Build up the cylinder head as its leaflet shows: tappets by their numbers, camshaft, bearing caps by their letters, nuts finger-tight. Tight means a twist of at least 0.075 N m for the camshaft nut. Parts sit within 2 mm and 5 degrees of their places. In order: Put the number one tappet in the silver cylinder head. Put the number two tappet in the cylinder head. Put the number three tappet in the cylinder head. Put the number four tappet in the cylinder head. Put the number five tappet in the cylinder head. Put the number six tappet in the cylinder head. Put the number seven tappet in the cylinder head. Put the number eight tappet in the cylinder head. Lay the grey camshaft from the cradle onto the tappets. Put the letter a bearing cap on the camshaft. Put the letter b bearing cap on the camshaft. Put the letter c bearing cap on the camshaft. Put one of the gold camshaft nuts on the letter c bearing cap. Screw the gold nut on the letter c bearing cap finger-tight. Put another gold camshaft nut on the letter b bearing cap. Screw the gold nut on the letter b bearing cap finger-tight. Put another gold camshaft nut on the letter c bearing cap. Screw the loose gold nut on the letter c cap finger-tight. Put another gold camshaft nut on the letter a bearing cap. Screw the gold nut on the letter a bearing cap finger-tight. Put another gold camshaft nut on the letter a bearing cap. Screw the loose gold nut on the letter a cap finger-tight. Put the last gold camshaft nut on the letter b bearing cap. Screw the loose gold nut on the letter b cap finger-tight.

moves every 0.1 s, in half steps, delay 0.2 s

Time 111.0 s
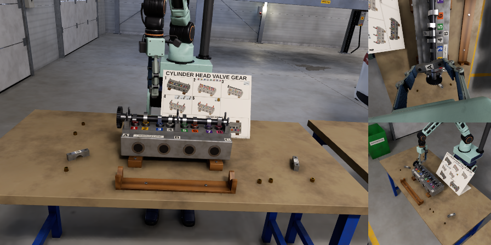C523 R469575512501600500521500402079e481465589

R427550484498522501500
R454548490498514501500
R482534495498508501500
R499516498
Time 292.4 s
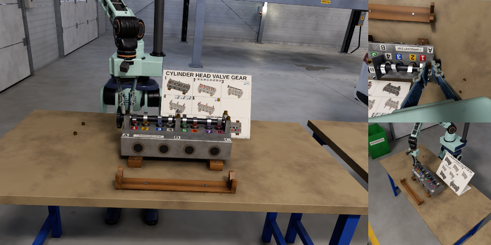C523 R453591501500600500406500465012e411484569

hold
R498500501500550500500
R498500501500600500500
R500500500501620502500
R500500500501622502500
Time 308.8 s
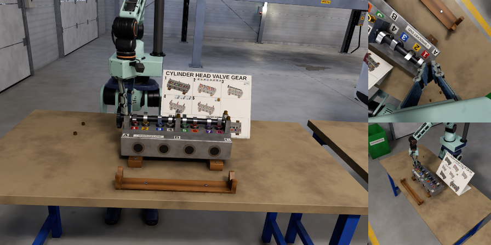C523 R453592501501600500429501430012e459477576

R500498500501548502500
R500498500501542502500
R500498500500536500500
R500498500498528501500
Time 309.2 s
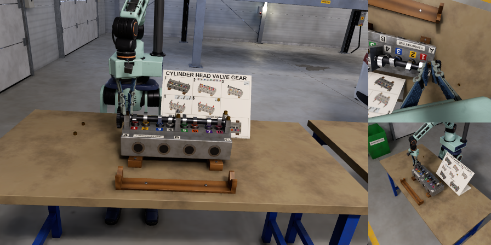C523 R453592501501600500410501456012e463478576

R500498500498524501500
R499498498500514500500
hold
hold
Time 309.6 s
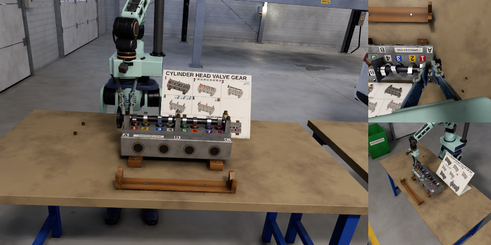C523 R453592501500600500404500471013e464479577

R500498500500500500510
R500498500500500500505
hold
hold
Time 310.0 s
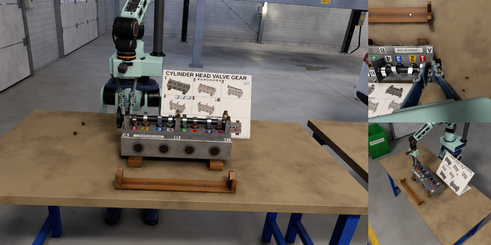C523 R453592501501600500404501471018e464479577

hold
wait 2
R500476500
R496454501500496500509
R484444508500470500500
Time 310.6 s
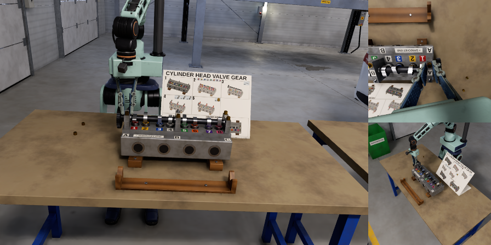C523 R453591501501600500404501471018e464478577

R472452519500442500500
R457464526500426500500
R447482533500422500500
R444500535502420499500
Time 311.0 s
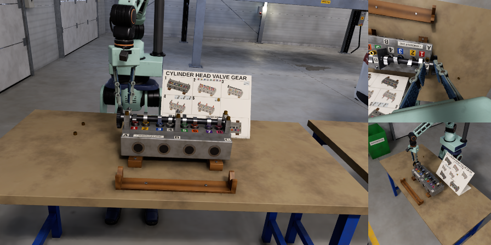C523 R449580503501600500416500445027e458470582

R447514536502422499500
R449522535500420500500
R450528534500422500500
R451532531501424502500
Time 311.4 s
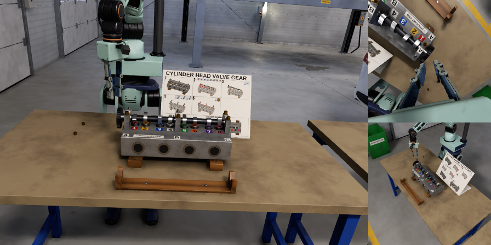C523 R437581511501600500462500408027e448465585

R451536531501420502500
R454536531500420500500
R454536531500422500500
R452538530500422500500
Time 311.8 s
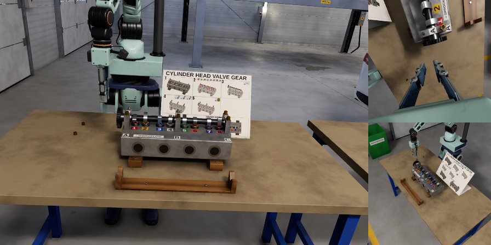C523 R427588518500600500519500402027e440464585

R456538527500422500500
R457540529500420500500
R455540530500422500500
R457540529500424500500
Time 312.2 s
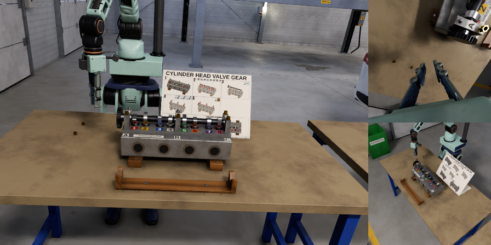C523 R417596524500600500570500429027e430465584

R456542527500422500500
R456542527500420500500
R456542527500420500500
R459544528500422500500
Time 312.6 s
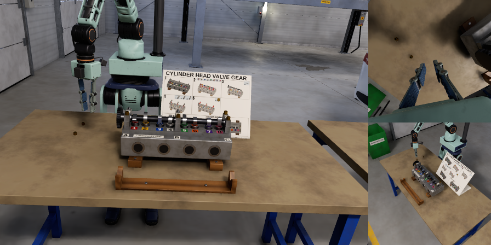C523 R407605530500600500598500479027e419467583

R460544527500422500500
R459546525500422500500
R461548524500422500500
R465552523500422500500
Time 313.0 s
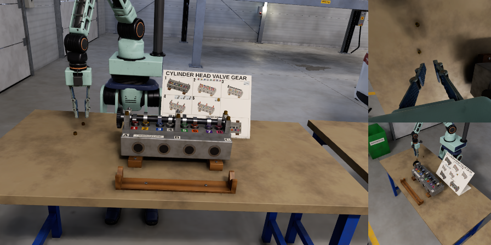C523 R398615535501600500593500537027e406472582

R470554520498426501500
R482544512498440501500
R490534507500456500500
R497518502500478500500
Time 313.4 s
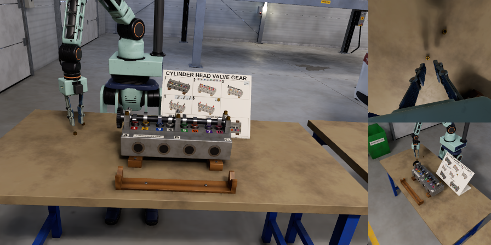C523 R391626540501600499559500580027e396479580

hold
hold
R500498500500500500500
hold
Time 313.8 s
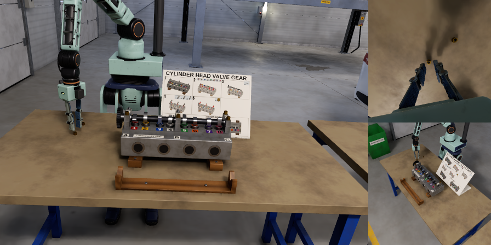C523 R390629540501600499547500588027e394481580

hold
hold
R497510499500508500500
R494520499500516500500
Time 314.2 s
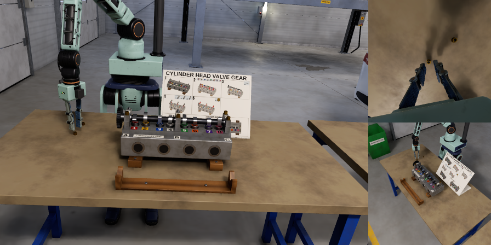C523 R390629540501600499547500588027e394481580

R494526499501516502500
R497524499501514502493
R500518500498510501500
R500512500
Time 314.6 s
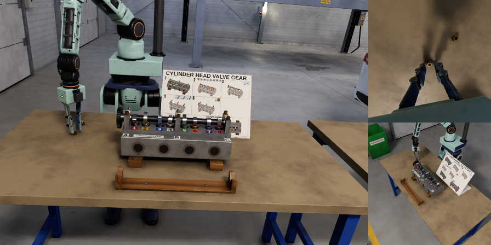C523 R389634540500600500557500582024e395484576

R500506500500500500500
hold
R500500500
R500500500500500500487
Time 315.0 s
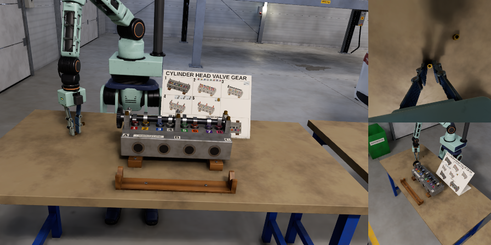C523 R389636540500600500557500582020e395485575

hold
hold
hold
hold
hold
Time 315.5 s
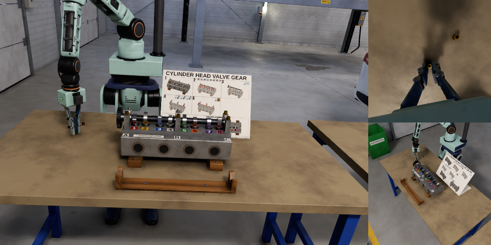C523 R389636540500600500557500582013e395485575

hold
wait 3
R502476499500492500500
R506452498500480500500
R520432494500456500500
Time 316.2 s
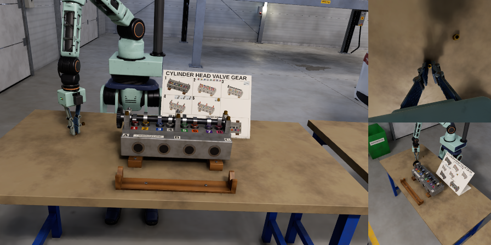C523 R389635540500600500557500582012e395484576

R534426487500434500500
R547424480502424499500
R555428478502424499500
R558432475500422500500
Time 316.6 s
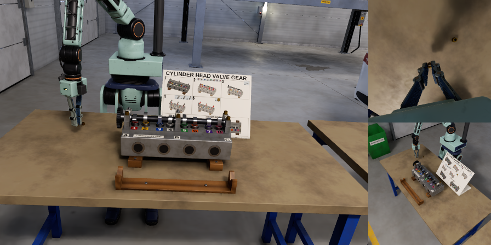C523 R395620538500600499523501597012e396474585

R561434476500424500500
R563436475502424499500
R563438475502424499500
R564440474499424498500
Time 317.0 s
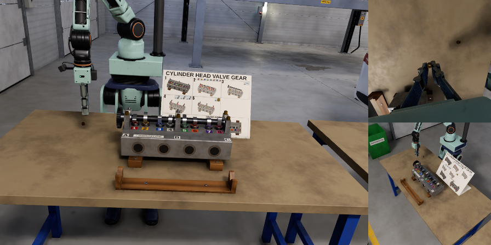C523 R408605533499600499466500594012e399469591

R564440474499424498500
R566442473502422499500
R569444470502422499500
R572450471500424500500
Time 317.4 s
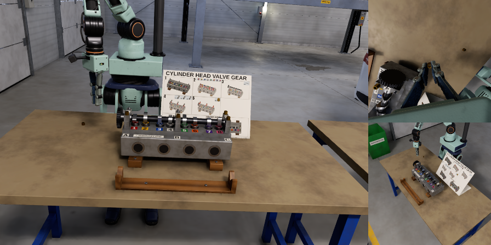C523 R421592528500600499420500560012e400467593

R575454471499424498500
R578466469501424497500
R579484466502424499500
R573514468500426500500
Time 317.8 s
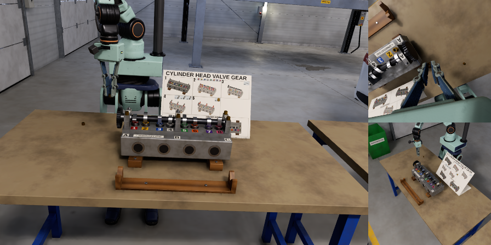C523 R437581522500600499400500506012e402469588

R564536474499432498500
R539540486499456498500
R514532496497482499500
R500518500
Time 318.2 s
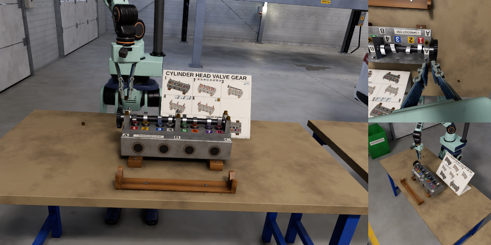C523 R452585515500600500410500456012e404477577

hold
hold
hold
hold
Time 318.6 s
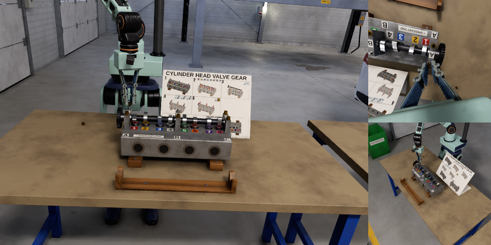C523 R453588515500600499412500453012e403478577

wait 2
R500502500
R500504500
R502508499
R502510499
R500510500
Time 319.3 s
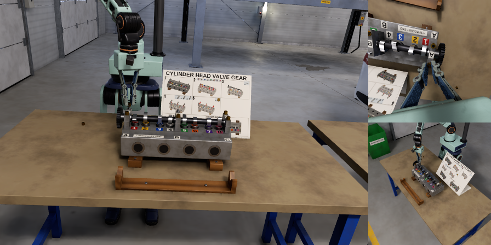C523 R453589515500600499412500453012e404479577

R500508500e494508494
hold
hold
R500502500500508500500
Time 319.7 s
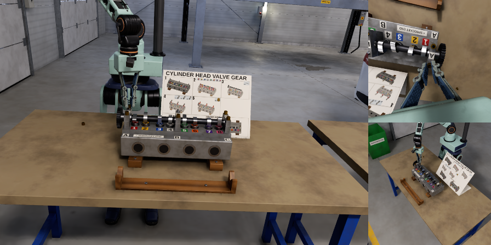C523 R453590515500600499412500453012e403480576

R500502500500550500500
R500500500502594499500
R500500500501614502500
R500500500501620502500
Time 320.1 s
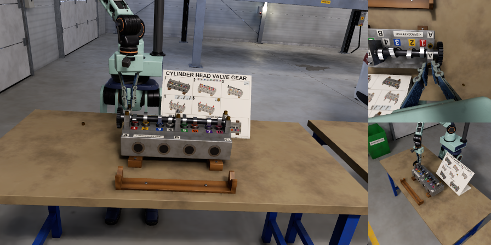C523 R453590515501600499401501487012e406477577

R500500500500618500500
R500500500500618500500
R500500500501620502500
R500500500501620502500
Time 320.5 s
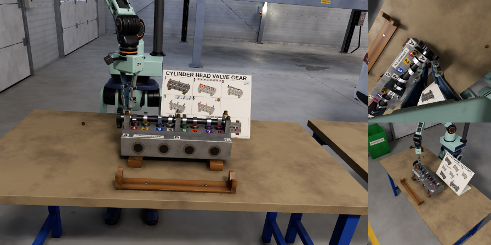C523 R452590515501600500436501577012e415472578

R500500500500618500500
R500500500500618500500
R500500500501618502500
R500500500501618502500
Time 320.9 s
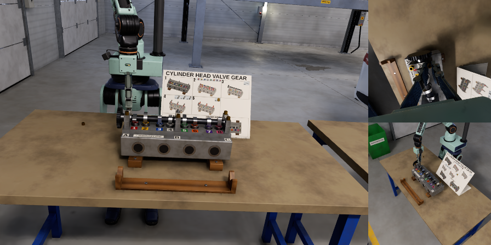C523 R452590515501600500509500600012e423469580

R500500500500618500500
R500500500500620500500e529494507
R500500500500618500500
R500500500500620500500
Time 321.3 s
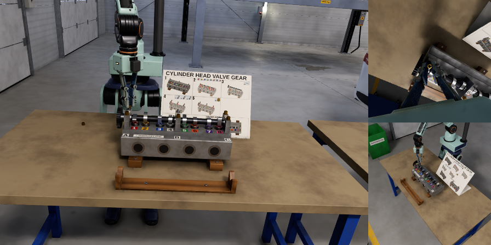C523 R453590516501600500588499547012e431467582

R500500500501620502500
R500500500501622502500
R500500500500620500500
R500500500500620500500
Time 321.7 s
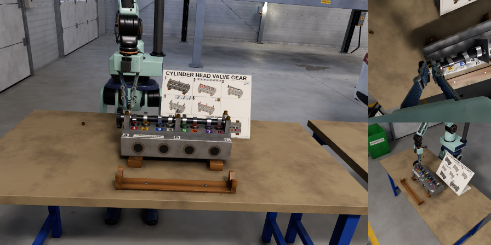C523 R453591516501600500596499471012e438466583

R500500500501622502500
R500500500501620502500
R500500500500620500500
R500500500500618500500
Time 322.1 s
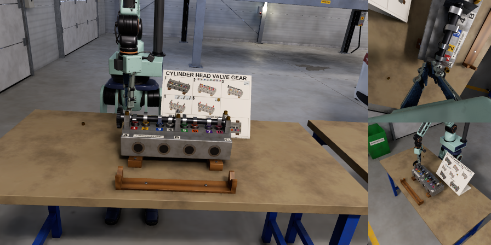C523 R453591516501600500536500407012e446466584

R500500500501620502500
R500500500501618502500e531504503
R500500500501620502500
R500500500500620500500
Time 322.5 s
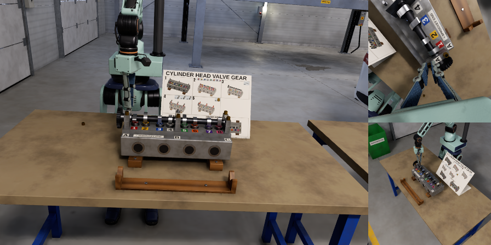C523 R453591515501600500441500419012e453467585

R500500500500618500500
R500500500501614502510
R500500500501570502506
hold
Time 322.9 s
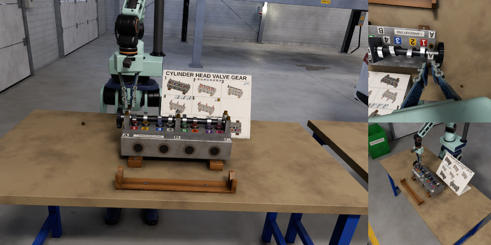C523 R453591515501600500402501482013e460469585

hold
R498500501500490500500
R500500500500450500500
R500500500500406500500
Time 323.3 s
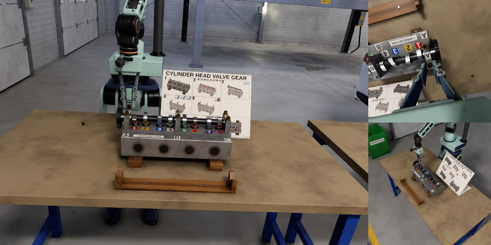C523 R453591515500600500401500486018e461469586

R500500500500384500500
R498498501500378500500
R498500501500380500500
R500500500500382500500
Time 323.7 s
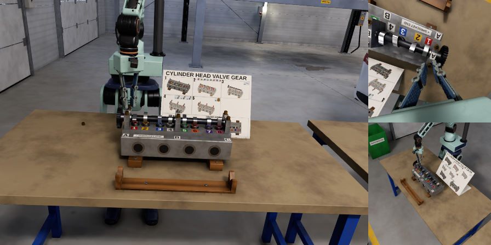C523 R453591516500600500437500423018e454467585

R500500500500380500500
R500500500500378500500
R500500500502380499500
R500500500502382499500
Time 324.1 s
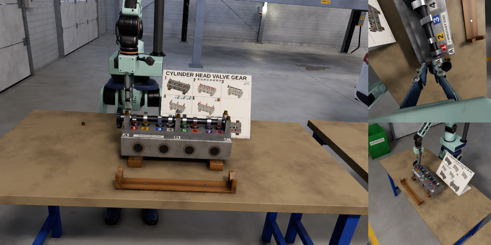C523 R453591516500600500521500402018e447466584

R500500500500380500500
R500500500499382498500
R500500500502382499500
R499500498500380500500
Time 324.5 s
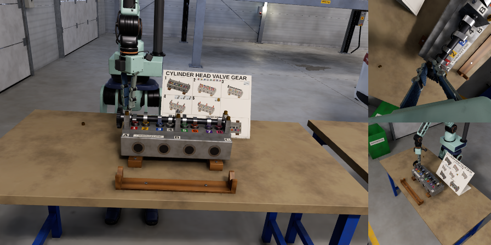C523 R453591516500600499589500455018e440466583

R502500499500380500500
R501500502500380500500
R500500500500380500500
R498502501502380499500
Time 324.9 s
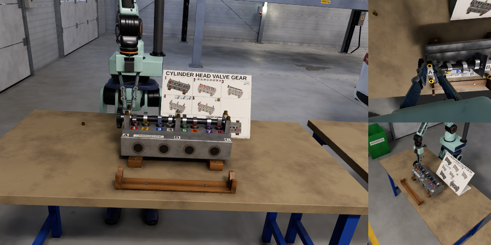C523 R453590515500600499591500542018e433466582

R500500500502380499500
R500500500500378500500
R500500500500380500500
R500500500500380500500
